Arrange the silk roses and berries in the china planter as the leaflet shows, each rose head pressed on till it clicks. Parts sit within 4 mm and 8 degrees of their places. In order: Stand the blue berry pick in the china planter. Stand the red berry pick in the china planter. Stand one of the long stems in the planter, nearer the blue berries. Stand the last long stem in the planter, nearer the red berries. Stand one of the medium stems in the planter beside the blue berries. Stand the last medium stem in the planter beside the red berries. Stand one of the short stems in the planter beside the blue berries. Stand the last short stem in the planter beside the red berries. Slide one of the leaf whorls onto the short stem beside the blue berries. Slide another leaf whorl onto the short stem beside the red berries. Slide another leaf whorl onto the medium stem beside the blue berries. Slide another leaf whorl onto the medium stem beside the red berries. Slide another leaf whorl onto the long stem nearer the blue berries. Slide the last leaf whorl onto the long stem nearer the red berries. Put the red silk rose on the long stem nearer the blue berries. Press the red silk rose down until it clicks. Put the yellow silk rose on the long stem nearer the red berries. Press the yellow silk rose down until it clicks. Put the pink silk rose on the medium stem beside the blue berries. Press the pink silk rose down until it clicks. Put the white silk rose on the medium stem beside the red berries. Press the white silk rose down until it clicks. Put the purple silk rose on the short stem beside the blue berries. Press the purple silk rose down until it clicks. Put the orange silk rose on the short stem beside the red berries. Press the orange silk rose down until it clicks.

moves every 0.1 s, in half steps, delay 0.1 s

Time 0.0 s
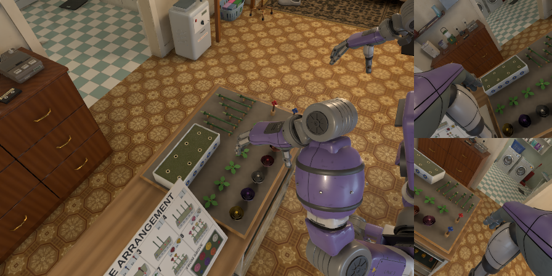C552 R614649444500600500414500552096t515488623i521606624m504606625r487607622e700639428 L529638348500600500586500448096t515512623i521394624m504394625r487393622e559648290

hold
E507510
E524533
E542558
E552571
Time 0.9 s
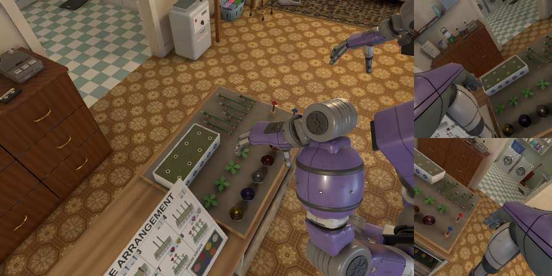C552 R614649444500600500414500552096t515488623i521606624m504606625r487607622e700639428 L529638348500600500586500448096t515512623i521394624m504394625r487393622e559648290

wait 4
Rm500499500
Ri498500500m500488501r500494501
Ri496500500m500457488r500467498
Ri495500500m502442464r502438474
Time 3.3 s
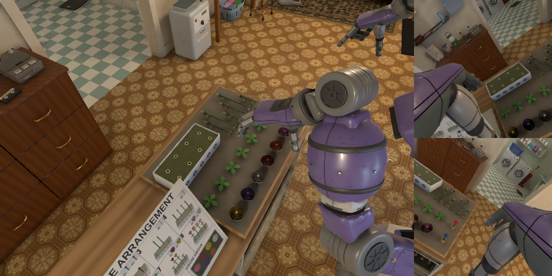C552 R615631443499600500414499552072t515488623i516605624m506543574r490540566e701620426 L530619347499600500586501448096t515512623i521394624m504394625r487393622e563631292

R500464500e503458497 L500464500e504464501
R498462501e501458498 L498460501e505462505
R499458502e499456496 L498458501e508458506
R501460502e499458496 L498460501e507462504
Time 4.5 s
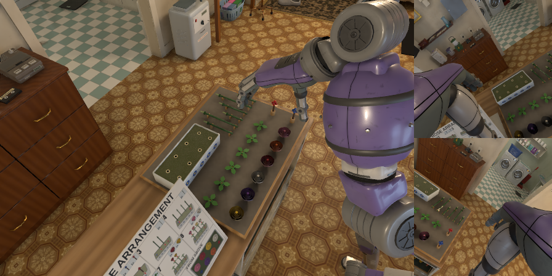C552 R614608444500600500414500552072t515488623i516605624m506543574r490540566e701595425 L529596348500600500586500448096t515512623i521394624m504394625r487393622e566608295

hold
hold
hold
B502500500
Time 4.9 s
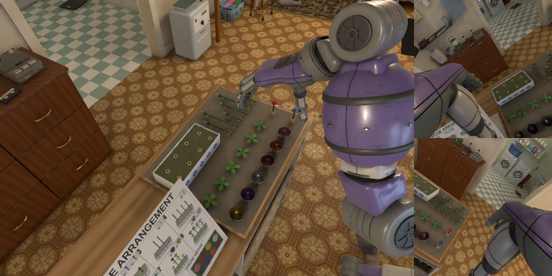C552 R614608444500600500414500552072t515488623i516605624m506543574r490540566e701595425 L529596348500600500586500448096t515512623i521394624m504394625r487393622e566608295

B509502501
L498500501 B521506503
B534510505
B545513507
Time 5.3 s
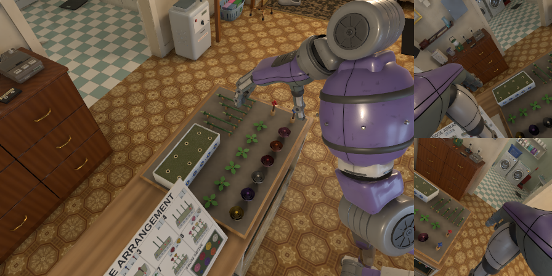C552 R612607445500600500414500551072t515488623i516605624m506543574r490540566e697595426 L527595348500600500586500449096t515512623i521394624m504394625r487393622e563608295

B554515508
R496500501 B559516508
B563517509
B563517509
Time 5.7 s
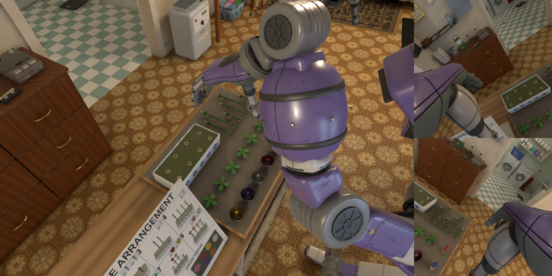C552 R586608449500600500413500549072t515488623i516605624m506543574r490540566e673595432 L503596351500600500587500451096t515512623i521394624m504394625r487393622e541608299

B560516509
B555515508
B548513507
B538510505
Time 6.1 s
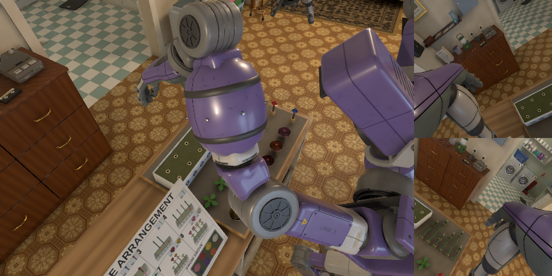C552 R553608455500600500412500547072t515488623i516605624m506543574r490540566e639595441 L473596354500600500588500453096t515512623i521394624m504394625r487393622e512608303

B527507504
B514504502
hold
hold
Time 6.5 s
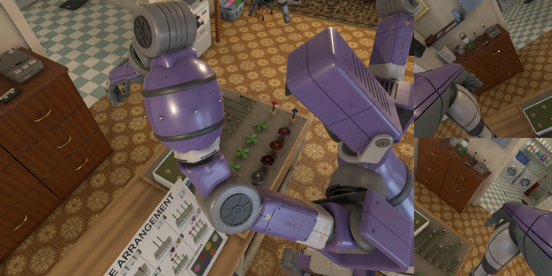C552 R542608456501600500411501546072t515488623i516605624m506543574r490540566e630595443 L463597355501600500589499454096t515512623i521394624m504394625r487393622e504608304

hold
hold
hold
hold
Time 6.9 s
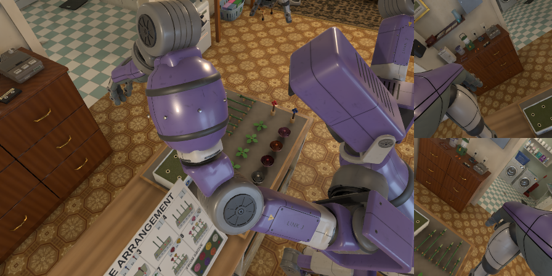C552 R543608456500600500411500546072t515488623i516605624m506543574r490540566e631595443 L464596355500600500589500454096t515512623i521394624m504394625r487393622e505608304

hold
E498500
E482503
E454508
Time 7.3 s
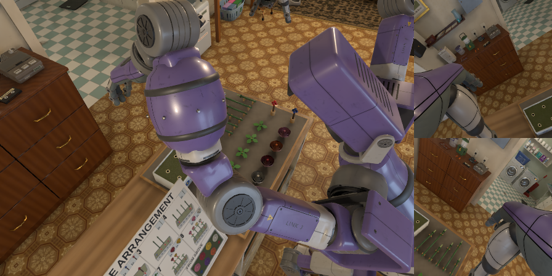C552 R543608456500600500411500546072t515488623i516605624m506543574r490540566e631595443 L464596355500600500589500454096t515512623i521394624m504394625r487393622e504608304

E425512
E412514
E423513
hold
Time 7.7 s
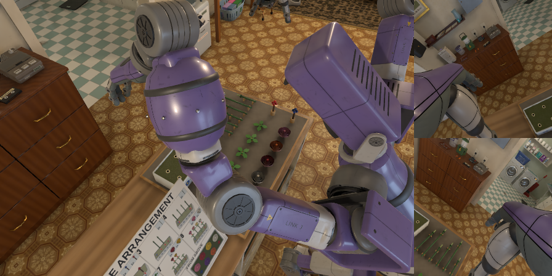C552 R543608456500600500411500546072t515488623i516605624m506543574r490540566e631595443 L464596355500600500589500454096t515512623i521394624m504394625r487393622e504608304

hold
hold
hold
hold
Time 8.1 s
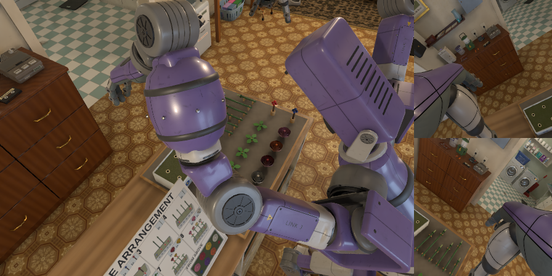C552 R543608456500600500411500546072t515488623i516605624m506543574r490540566e631595443 L464596355500600500589500454096t515512623i521394624m504394625r487393622e504608304

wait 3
R505502504
R514506510502498496500
R527510518504494495500e517506500
R540516525504492492500e528508498
